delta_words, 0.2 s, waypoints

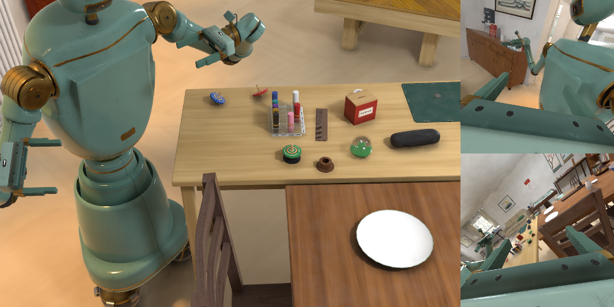R -467 858 956, 100 7 4, 1 42 -91, 110. L -166 835 1394, -86 7 -51, -52 -5 86, 110. Base. Camera 1940, -4 66 75, 100 6 0

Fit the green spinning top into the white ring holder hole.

R down 1 near 1 L near 1 tipaway 0 B500507487
